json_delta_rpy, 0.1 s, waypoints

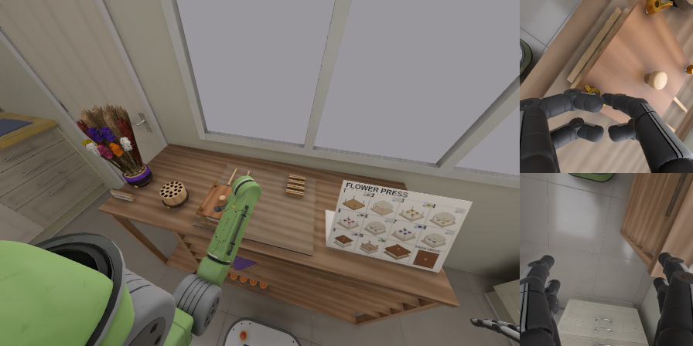R 236 -552 153, 0 0 -100, 98 22 0, 126, tips 18 -74 147, 18 74 147, -18 74 147, -18 -74 147. L 490 244 102, 20 37 -91, 75 54 39, 0, tips 1 1 147, 18 -11 108, -18 -11 108, -18 11 109. Base. Camera 111 20 752, 69 18 -70, 25 -97 0

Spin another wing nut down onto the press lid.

{"right": {"position": {"x": -0.5, "y": -0.8, "z": -0.3}, "rotation": {"roll": 0.2, "pitch": 0.1, "yaw": 0.8}, "index": {"index_x": 0.0, "index_y": -0.1, "index_z": 0.0}, "middle": {"middle_x": 0.0, "middle_y": -0.1, "middle_z": 0.0}, "ring": {"ring_x": 0.0, "ring_y": 0.1, "ring_z": 0.0}}, "left": {"position": {"x": -11.1, "y": -20.1, "z": 0.3}, "rotation": {"roll": -0.8, "pitch": 0.2, "yaw": -0.5}, "thumb": {"thumb_x": -1.5, "thumb_y": 1.4, "thumb_z": 0.3}, "index": {"index_x": 0.0, "index_y": -0.7, "index_z": 0.8}, "middle": {"middle_x": 0.0, "middle_y": -0.3, "middle_z": 0.6}, "ring": {"ring_x": 0.0, "ring_y": 0.1, "ring_z": -0.1}}, "base": {"forward": -0.2, "left": 0.0, "turn_left": 0.0}}
